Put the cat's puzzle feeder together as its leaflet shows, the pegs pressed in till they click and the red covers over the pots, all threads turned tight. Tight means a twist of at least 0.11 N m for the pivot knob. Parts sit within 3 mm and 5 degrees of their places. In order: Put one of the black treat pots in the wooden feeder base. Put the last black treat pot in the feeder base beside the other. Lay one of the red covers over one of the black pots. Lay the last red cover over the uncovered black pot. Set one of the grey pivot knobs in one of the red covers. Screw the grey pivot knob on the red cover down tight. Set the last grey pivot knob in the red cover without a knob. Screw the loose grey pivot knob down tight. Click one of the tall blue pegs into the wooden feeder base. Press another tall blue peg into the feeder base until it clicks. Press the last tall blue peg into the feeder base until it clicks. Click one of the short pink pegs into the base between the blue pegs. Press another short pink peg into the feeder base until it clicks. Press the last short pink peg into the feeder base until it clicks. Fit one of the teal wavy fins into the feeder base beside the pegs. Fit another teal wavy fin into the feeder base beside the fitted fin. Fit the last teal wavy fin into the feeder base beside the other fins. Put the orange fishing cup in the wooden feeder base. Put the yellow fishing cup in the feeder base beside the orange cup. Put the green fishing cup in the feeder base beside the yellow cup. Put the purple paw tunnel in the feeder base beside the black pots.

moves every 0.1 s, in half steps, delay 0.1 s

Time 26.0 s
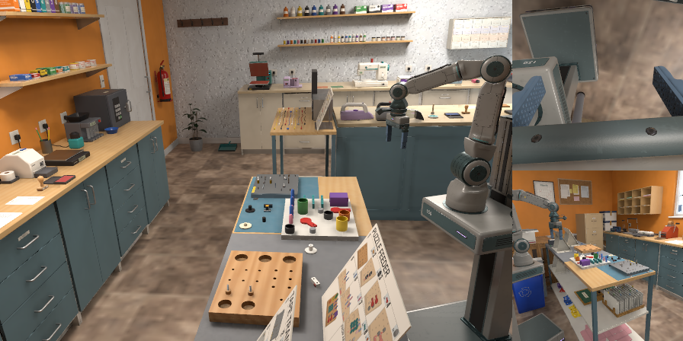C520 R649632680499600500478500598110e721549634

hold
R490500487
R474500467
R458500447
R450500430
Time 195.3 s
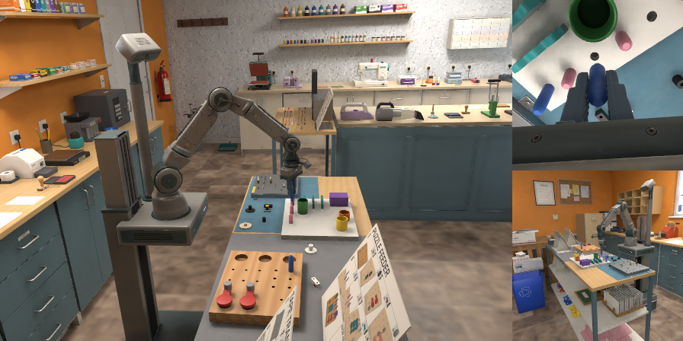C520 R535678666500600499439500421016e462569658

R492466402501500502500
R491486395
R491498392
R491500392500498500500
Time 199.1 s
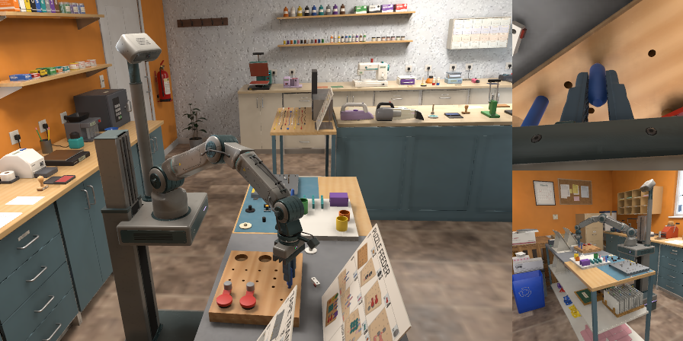C520 R520688518500600500441500420016e469600584

R500512500
R500516500
R500518500
R500516500
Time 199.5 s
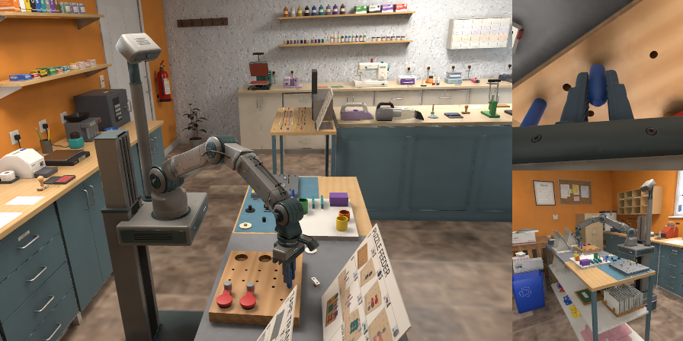C520 R520689519500600500441500420016e469601584

R501520502
R503524500
R500526500
R500524500
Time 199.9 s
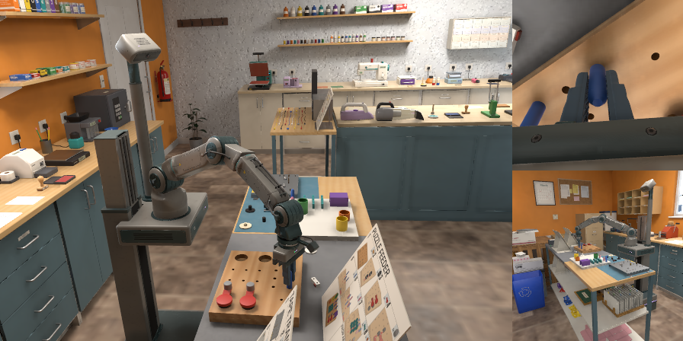C520 R520691518500600500441500420016e469602584

hold
R502502499500500500500
hold
R502498499500500500500
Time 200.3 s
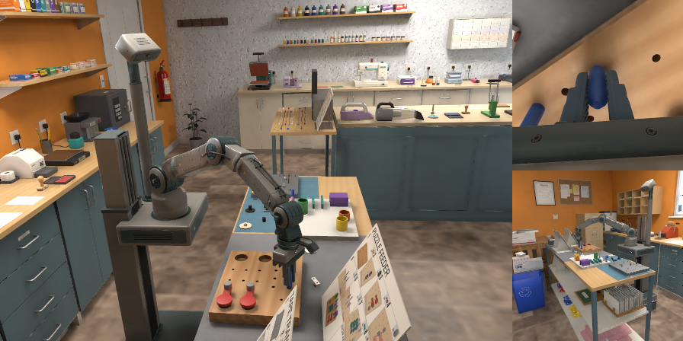C520 R520691518500600500441500420016e469601584

hold
hold
hold
R500500500500500500510
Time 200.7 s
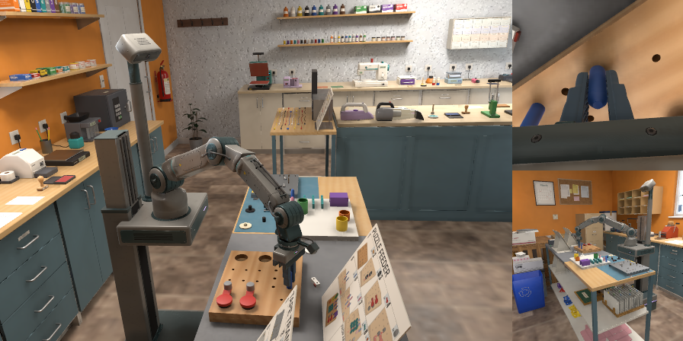C520 R520691518500600500441500420016e469602584

hold
R501500502
hold
R500496500
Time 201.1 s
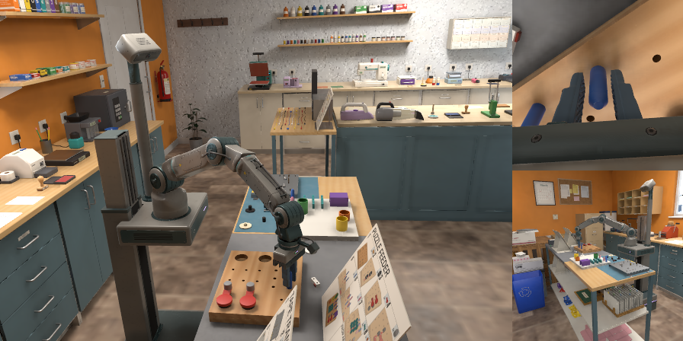C520 R521691519500600500441500420026e469602584

R498472501
R497444502
R489422519500498500500
R481412538
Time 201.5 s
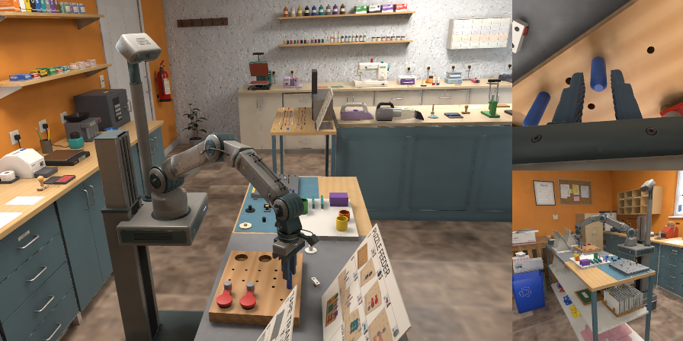C520 R520683519500600500441500419026e468599585

R471416561
R465428576
R472446591501498502500
R482462600501496502500
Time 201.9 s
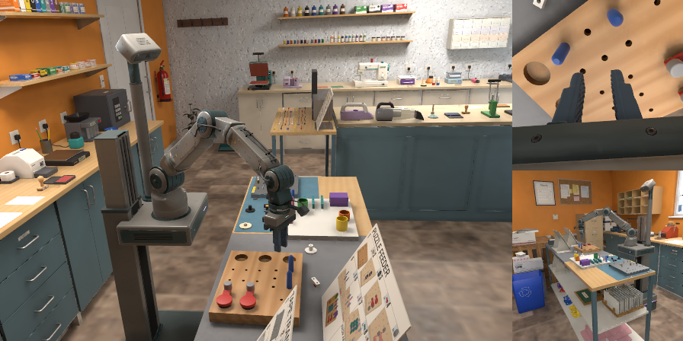C520 R514666533500600500441500419026e462581596

R494480609
R501490611500498500500
R508498611
R513504610501498502500
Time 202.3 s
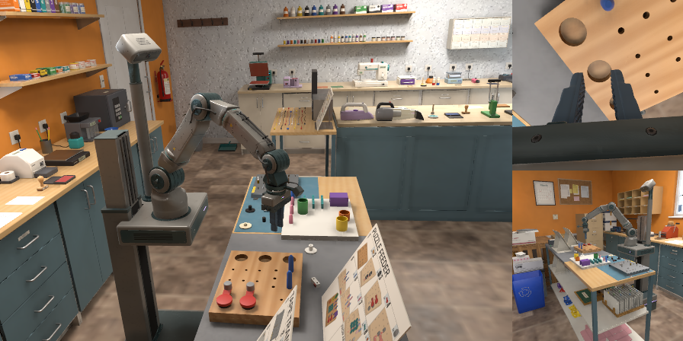C520 R514662560501600499443500418026e454566614

R514508608501496502500
R517510609
R517512609500498500500
R517512609500498500500
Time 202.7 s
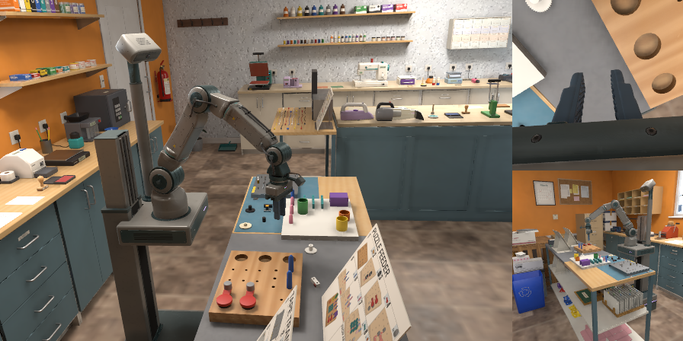C520 R518664583500600500445500417026e452562624

R517512609
R517512609500498500505
R519512608500496500500
R519512608
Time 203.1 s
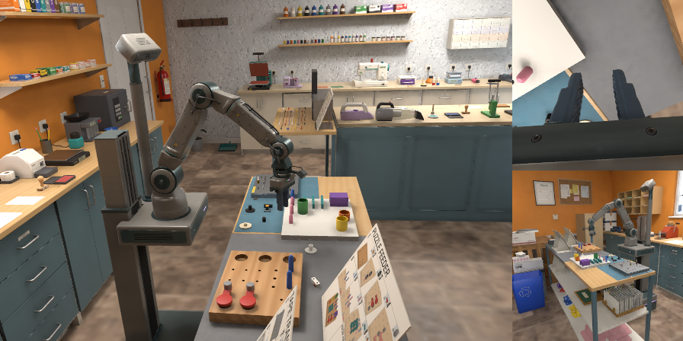C520 R522667607500600499446499416031e452561633

R517514609503498500500
R517514609
R517512606500498500500
R519510608500496500500
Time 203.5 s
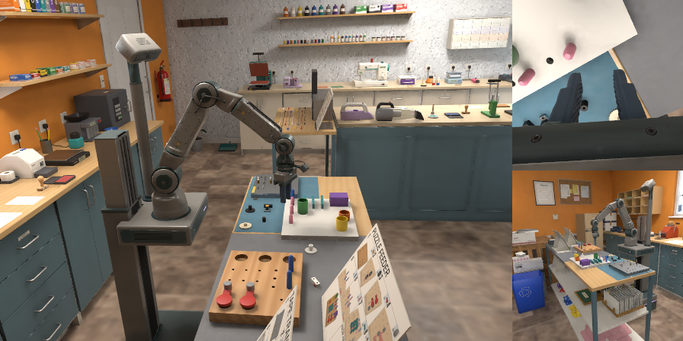C520 R526670631500600500447500415031e454562641

R519512608
R519514608500498500500
R519512608
R517512609502498499500
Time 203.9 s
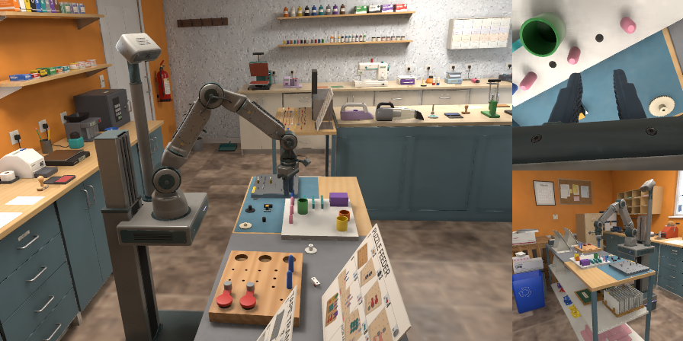C520 R530672652499600500449499414031e457564648

R517512609502496499500
R519512608
R517516606
R515522600500498500500
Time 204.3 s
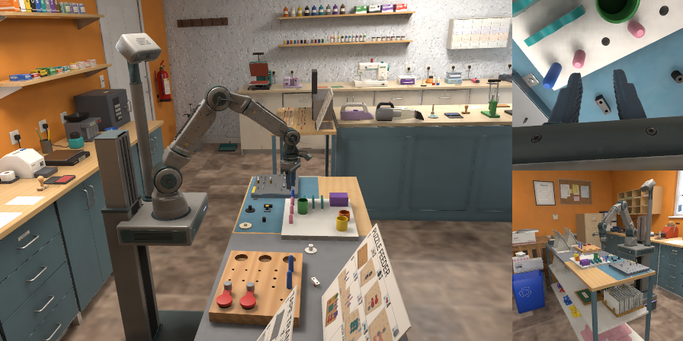C520 R535675678499600500450500413031e462570661

R512530577
R508534549
R506522523
hold
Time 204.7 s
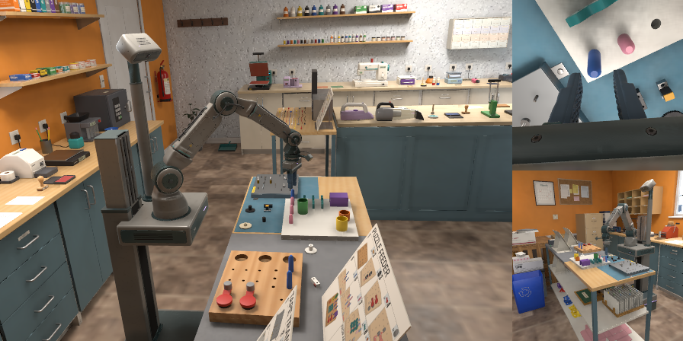C520 R537681690499600500451499413031e466575667

hold
R499500498
R499504498
R500522500
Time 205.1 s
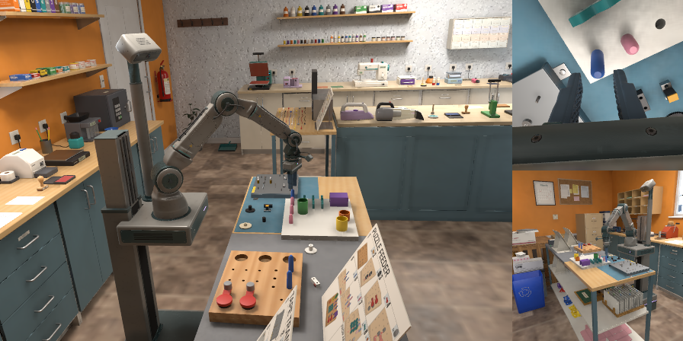C520 R537682691500600500451500413031e466576667

R500546500500498500500
R500556500
R497552500
R497532500
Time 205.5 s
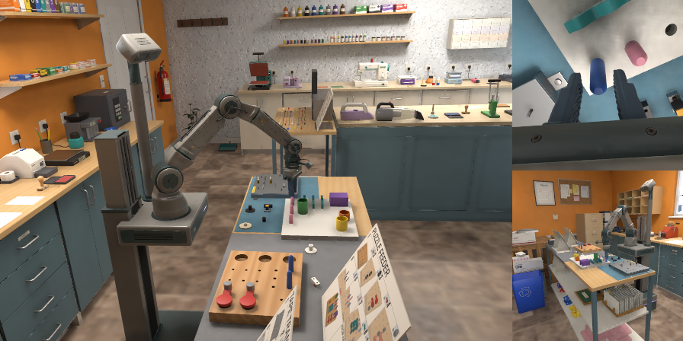C520 R537692691499600500452500413031e470580669

hold
hold
R500498500502500499479
hold
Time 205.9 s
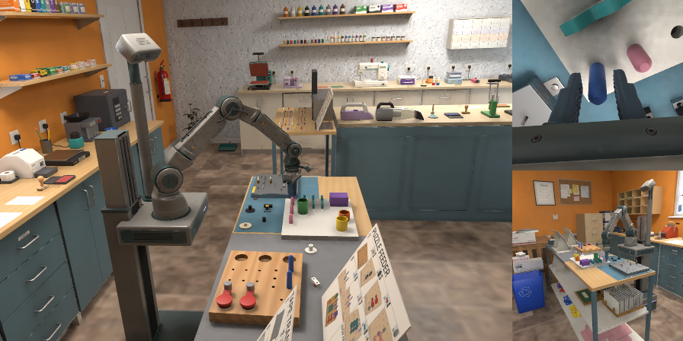C520 R537694691500600500452500413017e471581669

hold
hold
hold
R502500499500500500490
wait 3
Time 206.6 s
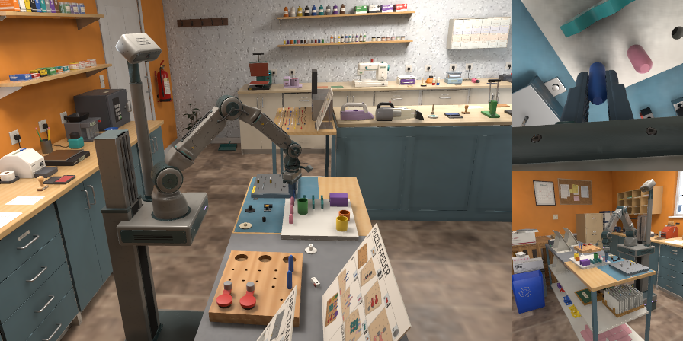C520 R537694691500600501452500413016e471581669

R500470500
R499440498
R497414492
R495406481
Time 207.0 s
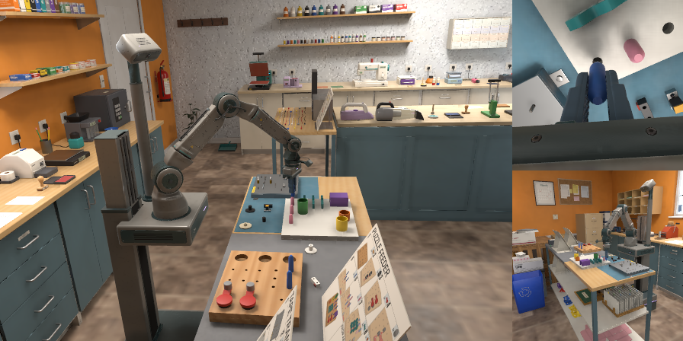C520 R537685690500600501452501412016e468578668

R493418452498502501500
R488440423
R484468403500502500500
R484488396500502500500
